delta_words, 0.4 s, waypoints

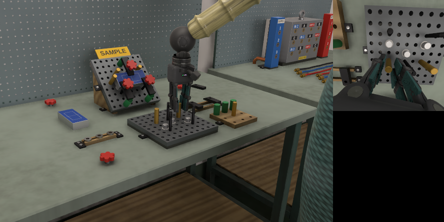R 58 418 1151, -1 100 1, -91 0 -41, 24. Base. Camera 489, 1 36 93, 100 -3 0

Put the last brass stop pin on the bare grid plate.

R up 24 tipaway 0
